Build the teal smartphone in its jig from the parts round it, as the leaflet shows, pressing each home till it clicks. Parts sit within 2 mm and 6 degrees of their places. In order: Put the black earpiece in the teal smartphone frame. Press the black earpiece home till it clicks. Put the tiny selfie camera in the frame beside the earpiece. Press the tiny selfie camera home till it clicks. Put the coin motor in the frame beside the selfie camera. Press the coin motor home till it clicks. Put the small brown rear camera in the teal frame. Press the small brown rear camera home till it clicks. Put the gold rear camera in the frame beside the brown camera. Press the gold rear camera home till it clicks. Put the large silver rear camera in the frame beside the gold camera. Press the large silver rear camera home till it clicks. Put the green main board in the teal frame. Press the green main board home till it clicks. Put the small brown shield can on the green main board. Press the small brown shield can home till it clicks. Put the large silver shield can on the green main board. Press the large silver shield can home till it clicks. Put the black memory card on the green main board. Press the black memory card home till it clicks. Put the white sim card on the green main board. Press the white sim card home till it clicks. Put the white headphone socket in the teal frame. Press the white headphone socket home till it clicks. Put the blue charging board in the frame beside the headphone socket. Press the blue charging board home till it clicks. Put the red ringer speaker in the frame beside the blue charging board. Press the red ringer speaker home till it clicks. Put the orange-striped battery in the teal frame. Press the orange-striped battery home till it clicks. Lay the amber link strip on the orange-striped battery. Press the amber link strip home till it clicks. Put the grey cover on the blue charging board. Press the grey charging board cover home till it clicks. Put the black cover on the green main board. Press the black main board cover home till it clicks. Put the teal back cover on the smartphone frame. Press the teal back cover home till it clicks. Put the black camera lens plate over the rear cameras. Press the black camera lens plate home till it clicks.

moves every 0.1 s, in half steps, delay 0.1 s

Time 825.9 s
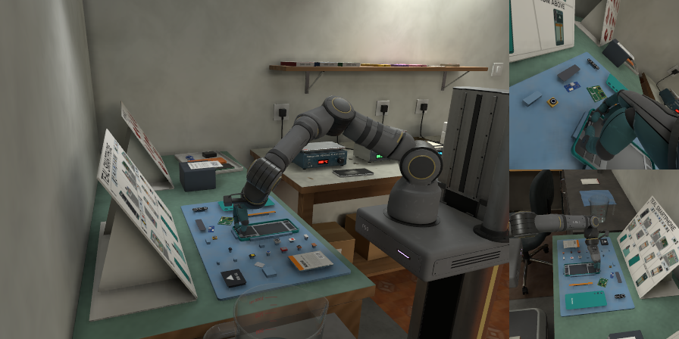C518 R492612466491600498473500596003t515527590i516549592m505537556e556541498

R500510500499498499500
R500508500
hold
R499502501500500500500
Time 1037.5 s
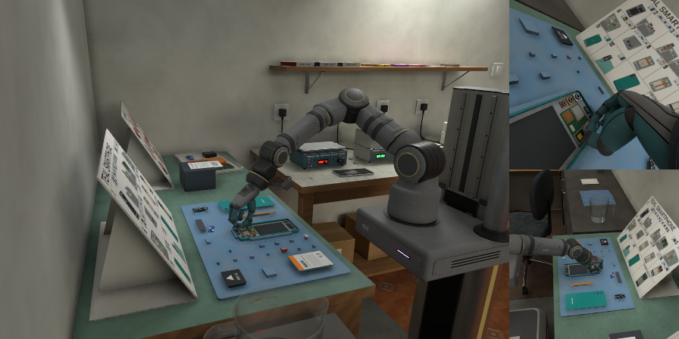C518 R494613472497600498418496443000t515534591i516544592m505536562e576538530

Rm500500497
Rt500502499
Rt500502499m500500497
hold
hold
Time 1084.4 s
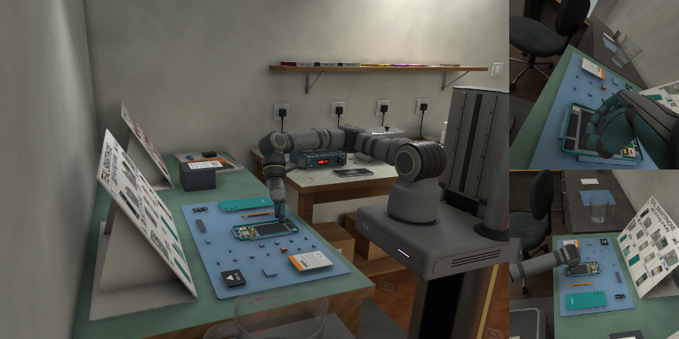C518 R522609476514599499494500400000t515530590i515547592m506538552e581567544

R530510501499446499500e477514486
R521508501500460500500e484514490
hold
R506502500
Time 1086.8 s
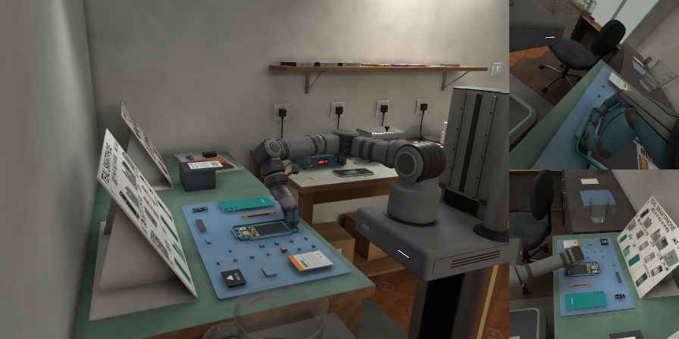C518 R527614476514599504527500404000t515529591i516546592m506538552e576571541

Rt500497500i499503500
Rt500497500i499505500m500499503
Rt500499500m500500505
Rm500500506
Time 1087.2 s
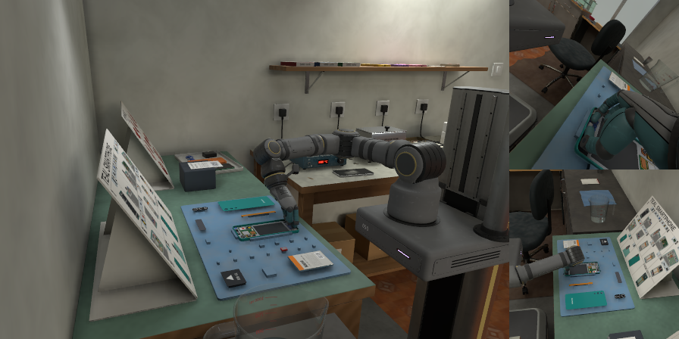C518 R527614476513599504527500404004t515526591i515550592m506537554e576571541

Rm500500505
Rm500500505
R500494500
R500482500
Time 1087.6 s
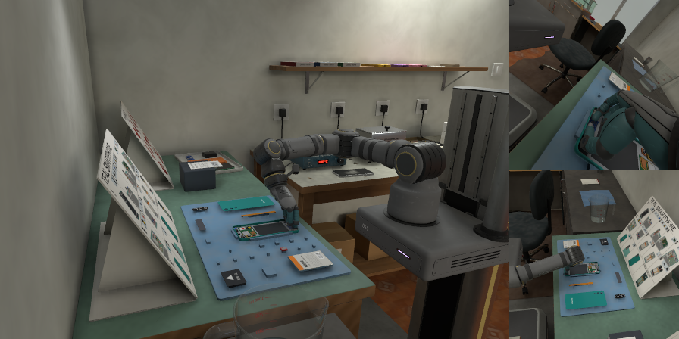C518 R527614476513599504527500404005t515526591i515552592m506537560e576571541

R497476503503496506500
R489478511509492517500m500500501
R484486516513488527500
R484492518513488527500
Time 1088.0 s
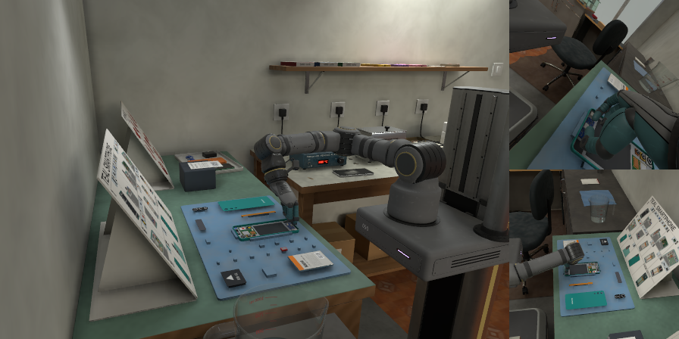C518 R526611477509599506529504404005t515527591i515552592m506537562e577569541

R487494513510492521500
R493496507
R497498503503498506500
hold
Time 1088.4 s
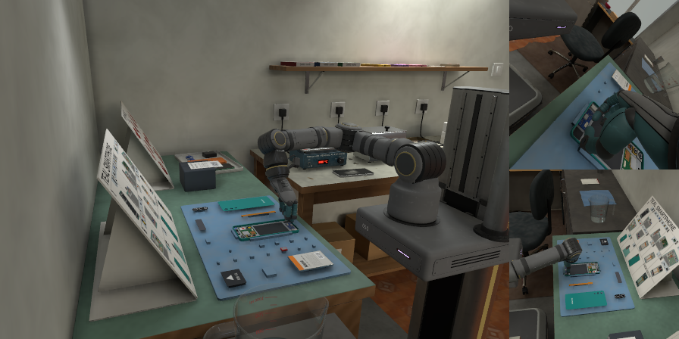C518 R524610479497599512532512406005t515527591i515552592m506537562e578566542

hold
R504508493489502497500
R511514486479506493500
R513518484473506493500
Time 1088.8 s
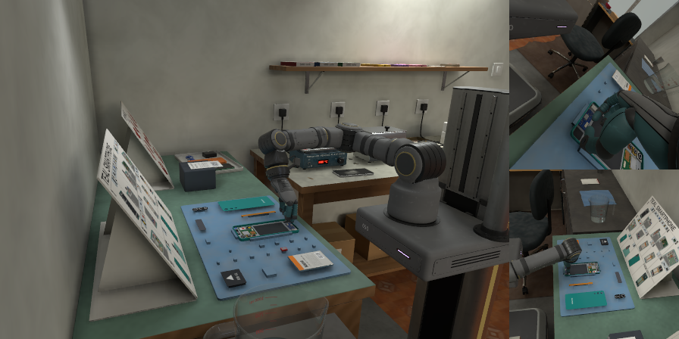C518 R525610479497600510532510406005t515527591i515552592m506537562e578566542

R513514487477506494500e516540510
R508512492484504496500
R504512496
R500510497
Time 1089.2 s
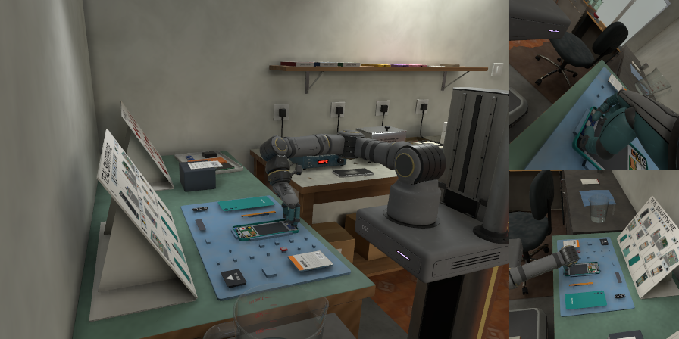C518 R527613477501600498529498404005t515527591i515552592m506537562e581572544

R499510499
hold
R500504500500498500500
R500504500500494500500
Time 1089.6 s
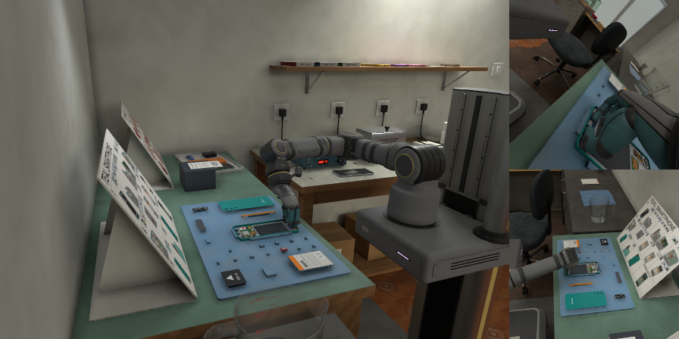C518 R527614476501600497529497404005t515527591i515552592m506537562e581573544

R500504500500488500500
hold
Rt499500500
hold
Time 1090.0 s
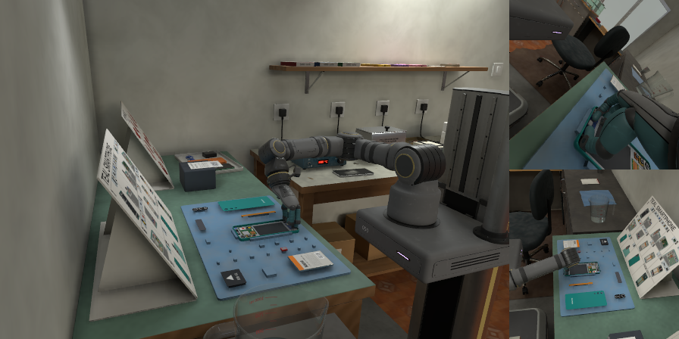C518 R527614476501600497533496406005t515527591i515552592m506537562e580573544

hold
R500502500i500500499
hold
hold
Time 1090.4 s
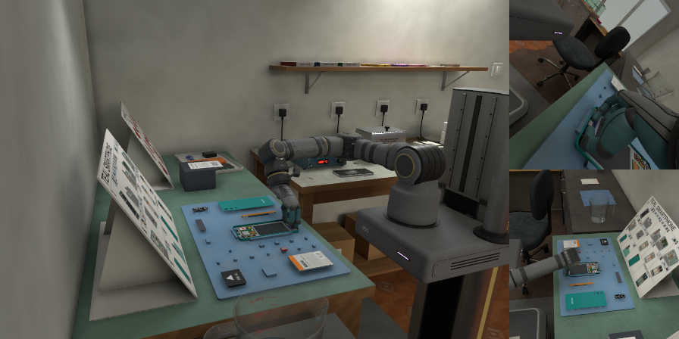C518 R527614476501600497534496406005t514527590i515552591m506537562e580573544

R500506500i500500501
R500508500i500500501
R499514499
R499518499
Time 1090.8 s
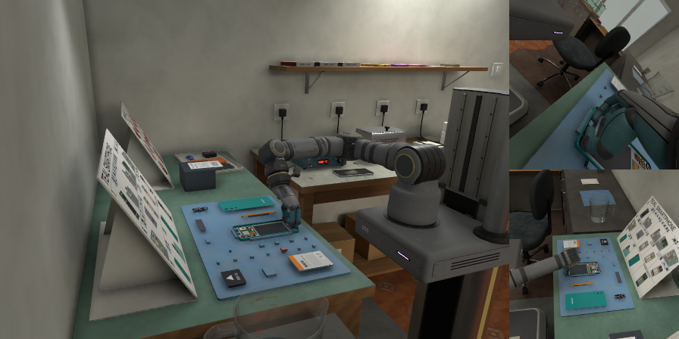C518 R527614476501600497534497406005t514527590i515552591m506537562e580573544

R499520499
R500522500t501500501
hold
Ri499501502
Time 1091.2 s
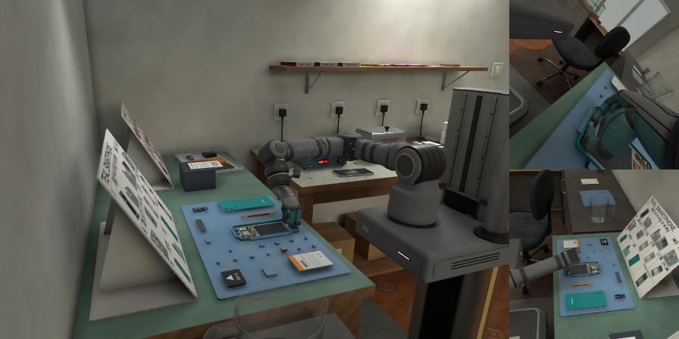C518 R527615476501600496534496406004t514527589i515551590m506537562e580574544

Rt501501501i500500501
Rt501505499i500496499m500500498
Rt501508497i501493497m500500497
hold
R499520501t501506498m500500497
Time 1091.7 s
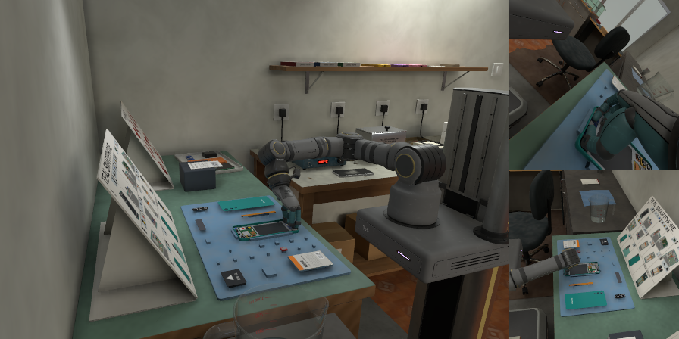C518 R527615476501600496534496406002t514529589i515551589m506537561e580574544

Rt501507498m500500497
Rt501497502i499503503m499499503
R499516499t501496503i499504504
R499506499t501495504i499505505m500499503
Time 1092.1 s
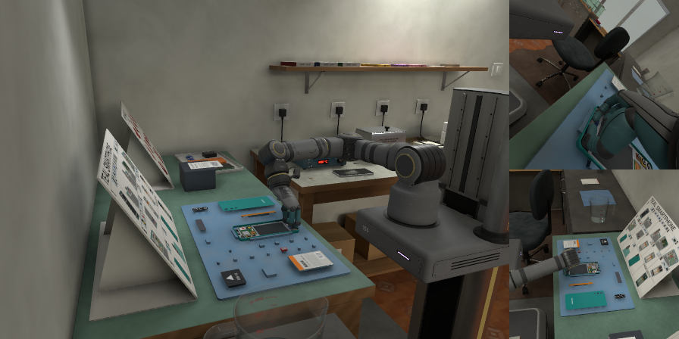C518 R527615476501600495534495406000t514530588i516549588m506537558e580574544

R499496499t501495504i499505505m500500502
R499488499t501494504i499506505m500501501
R496482499
R492476497i499504502
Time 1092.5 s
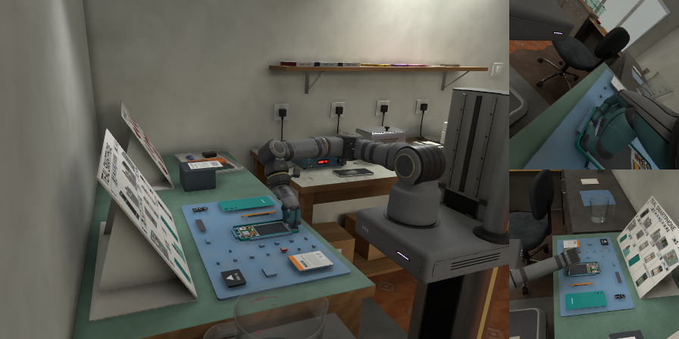C518 R527614476501600496534496406004t515527591i515551592m505536562e580573544

R484474496t500501499i500500499
Ri500498498
Rt499503499i500497498
hold
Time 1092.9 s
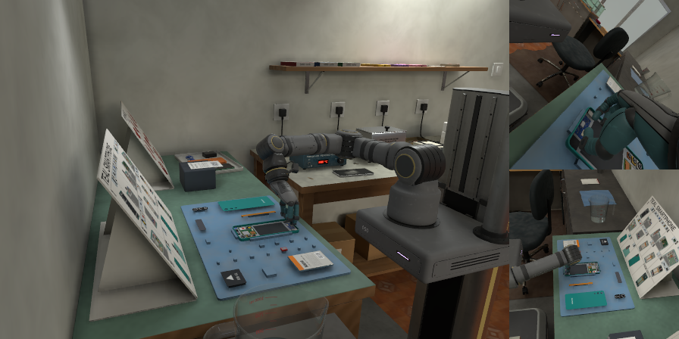C518 R525611476501600497534497406008t515525591i515554593m505537562e578571543

Ri500499499
Rt500500499
R499498499t500498499i500501499
R496488482
R491472455500502500500i500501500
R483470418501504499500e455484466
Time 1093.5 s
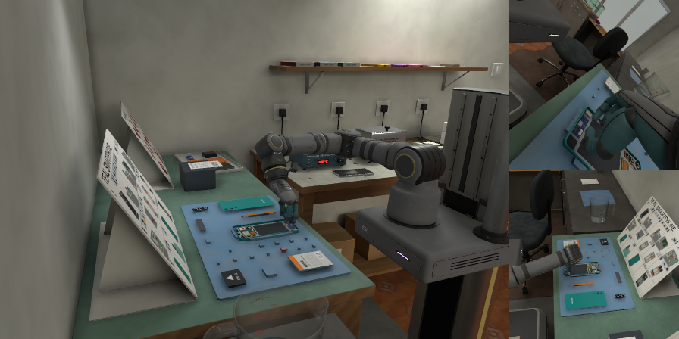C518 R525610475501600497534497406007t514526590i515553591m505537562e578571542

R477476387501506499500e438484449
R473492363500506500500e425490434
R470504354500506500500e425492422
R474512373499506501500e435494427
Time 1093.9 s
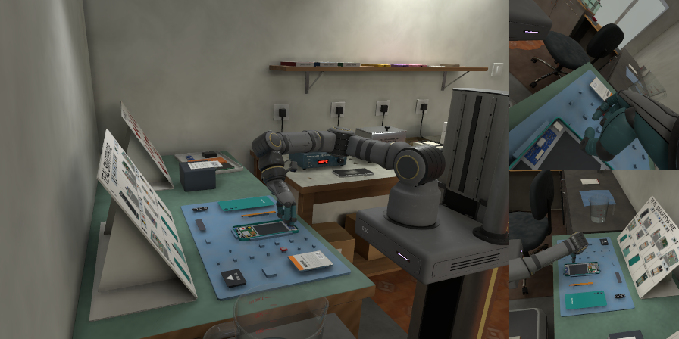C518 R522606460502600498531497405007t514525590i515554592m505537562e569568535

R481518405e453500442
R489512443e473500465
Re489506486
hold
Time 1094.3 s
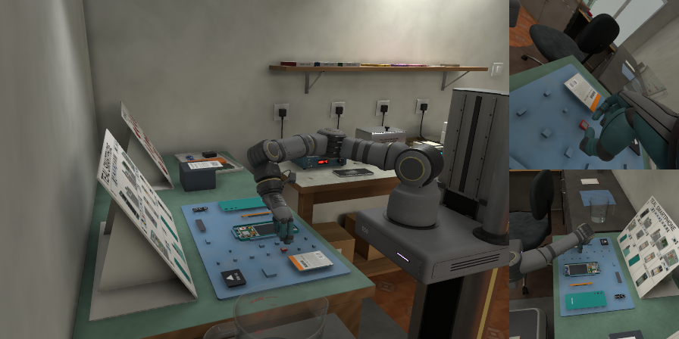C518 R518608443502600498529497404007t514525590i515554592m505537562e560567525

R500500497
hold
hold
R504508501
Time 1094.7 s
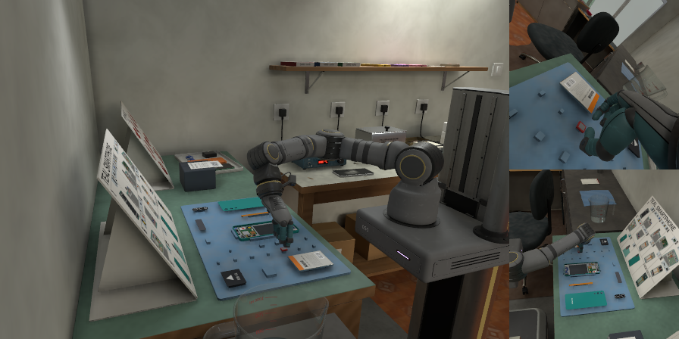C518 R518609441501600497529497404007t514525590i515554592m505537562e560568524

R508516503
R508520503
R504520501
R501516501
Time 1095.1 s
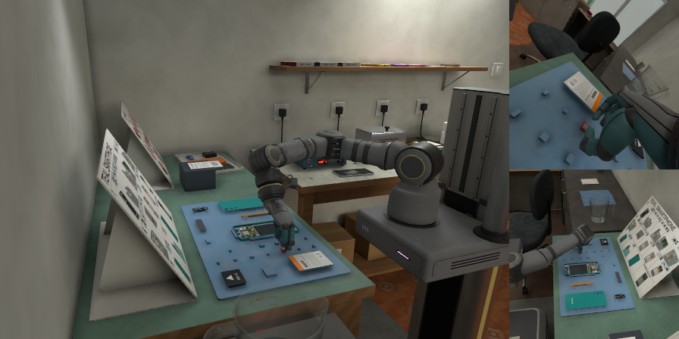C518 R519611442501600497529497404007t514525590i515554592m505537562e560569525

R499512501
hold
hold
hold
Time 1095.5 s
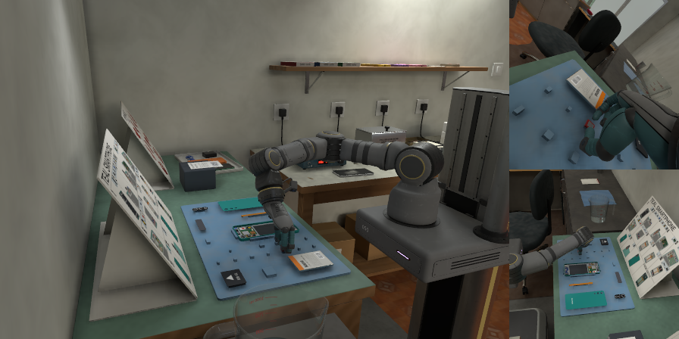C518 R519613442501600497529497404007t514525590i515554592m505537562e560569525

R500500500
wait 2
Rt500505500i500495500
hold
Ri500495500
Ri501495500
Rt500497500i500499499
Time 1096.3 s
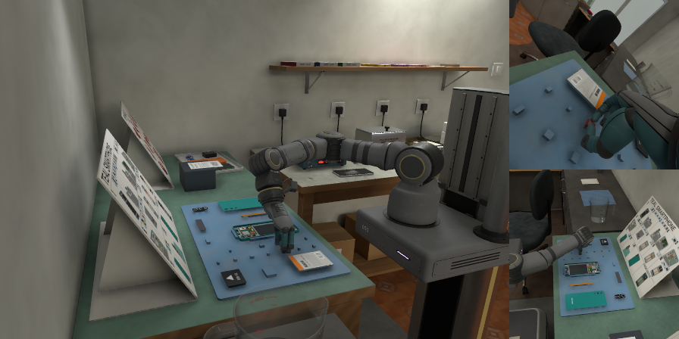C518 R519613442501600497529497404002t514529590i515550592m505537562e560570525

Rt501500499i501497498m500500499
Rt501502498i501497497m500500497
Rt501504498i501496498
R500498500t500504499i500496499m500500497
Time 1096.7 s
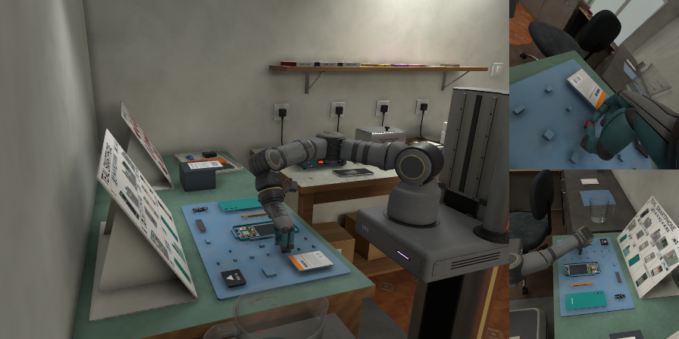C518 R519613442501600497529497404002t515527590i516548591m505537561e560570525

R500496500m500500497
R500490500
R500484500m500500497
R501480513501500501500
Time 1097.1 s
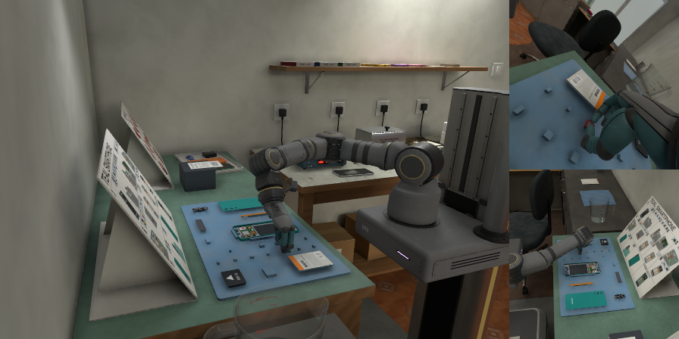C518 R519612442501600497529497404002t514527591i515548592m505537558e560569525

R504476533
R507478564503500500500m500501498
R511484593503502500500e544502552
R513490615
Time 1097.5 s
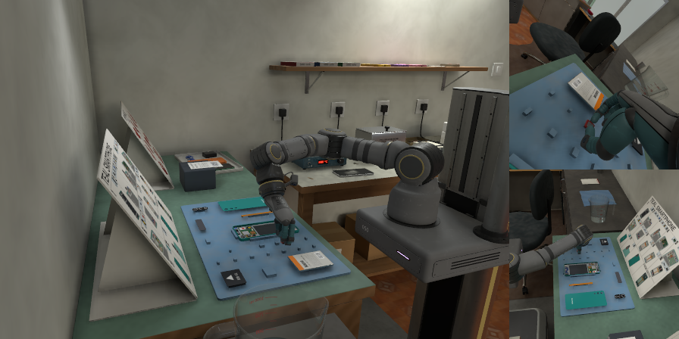C518 R520609446500600498529498404002t514527591i515548592m505537555e562567528

R516496626503502500500
R516504629
R516514629
R514520613503500500500e564512544
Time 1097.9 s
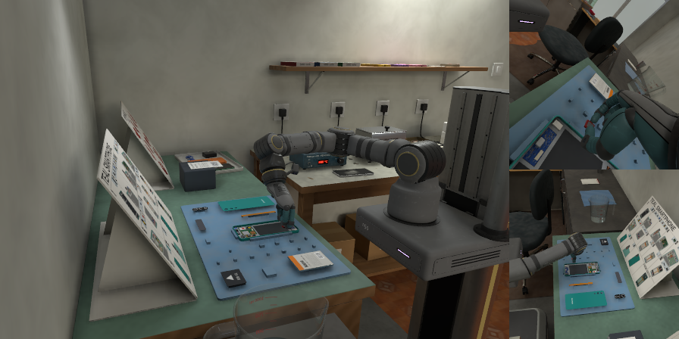C518 R522608465500600499528499404003t514527591i515548592m505538554e572568538

R511522588e548518531
R507518555
hold
R500506511
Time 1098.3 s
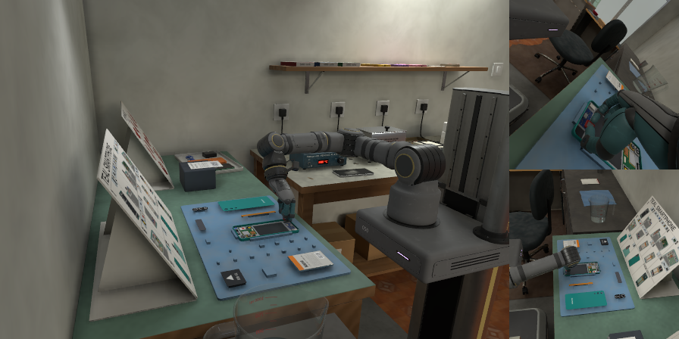C518 R524611481500600499528500404003t514527591i515548592m505538554e581571544

hold
R500502500501502499500
R499500499
hold
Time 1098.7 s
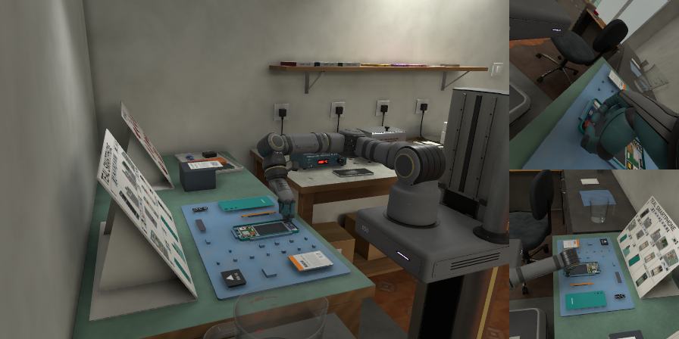C518 R524612482500600500527500404003t514527591i515548592m505538554e582571545

hold
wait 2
R500502500
R500506500500498500500
hold
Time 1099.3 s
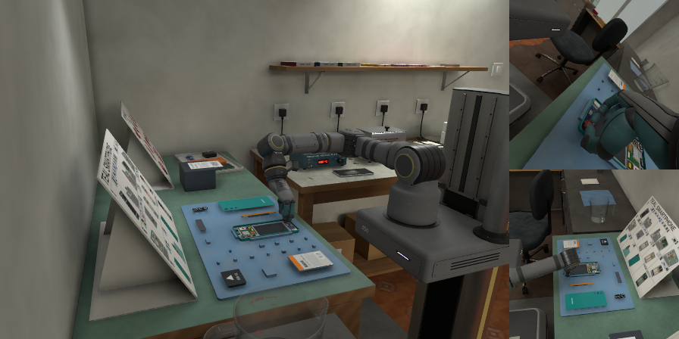C518 R524612482500600500527500404003t514527591i515548592m505538554e581571544

R499506499
R499504499
hold
hold
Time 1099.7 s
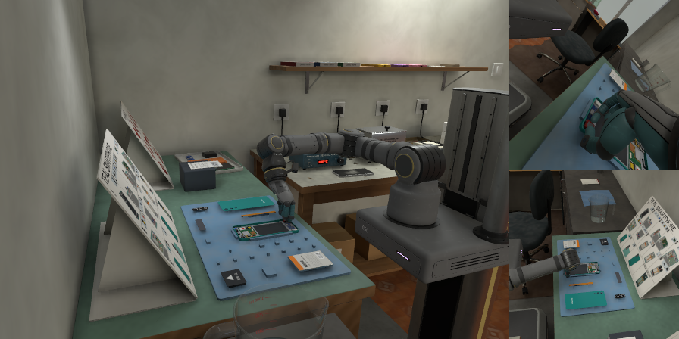C518 R524613482500600500528500404003t514527591i515548592m505538554e581571544

hold
Rt500502499i500498499
Rt501500500i500499500
Rt500499500i500501500
Rt500498500i500502500
Rt500497500i500503500
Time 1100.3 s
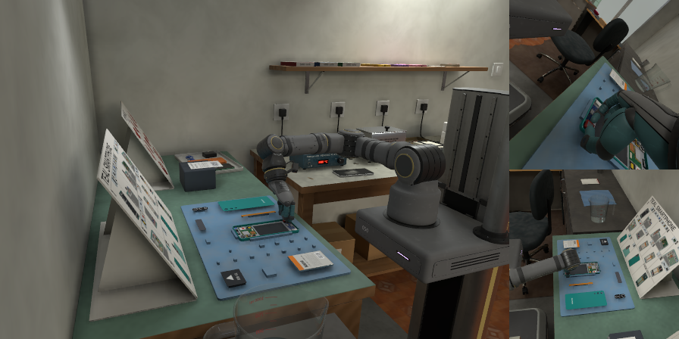C518 R524613482500600500528500404003t515527591i515548592m505538554e581571544

Rt500497500
hold
hold
R500496500
R500486500
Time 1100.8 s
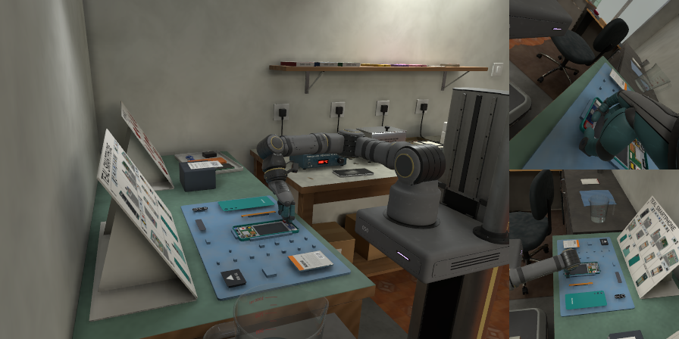C518 R524613482500600500528500404007t515524590i515551592m505538554e581571544

R496482504501498501500i500502500m500500501
R489484514506494503500t500502500m500499504
R484488518508492503500m500500505
R484494518508492503500m500500505
